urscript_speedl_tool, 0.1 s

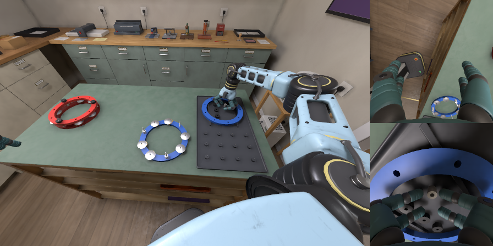R 224 496 542, -8 99 -10, 75 -1 -66, 23, tips 19 -20 109, 19 20 109, -19 19 109, -19 -19 109. L -477 298 114, 0 100 0, -24 0 97, 112, tips 19 66 131, 19 -66 131, -19 -66 131, -19 66 131. Base. Head -26 49. Camera 497, 0 76 65, 100 0 0

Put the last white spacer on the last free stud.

speedl(in_tool([0.000, 0.000, 0.000, 0.00, 0.00, 0.00]), a=5) # right
rq_move(215) # right
set_thumb([0.000, 0.050, -0.001]) # right
set_index([0.000, -0.055, -0.002]) # right
set_middle([0.000, -0.052, -0.001]) # right
set_ring([0.000, 0.048, 0.002]) # right
speedl(in_tool([0.000, 0.000, 0.000, 0.00, 0.00, 0.00]), a=5) # left
rq_move(0) # left
set_thumb([0.000, 0.000, 0.000]) # left
set_index([0.000, 0.000, 0.000]) # left
set_middle([0.000, 0.000, 0.000]) # left
set_ring([0.000, 0.000, 0.000]) # left
set_base([0.000, 0.000, 0.00])
set_head([0.00, 0.00])
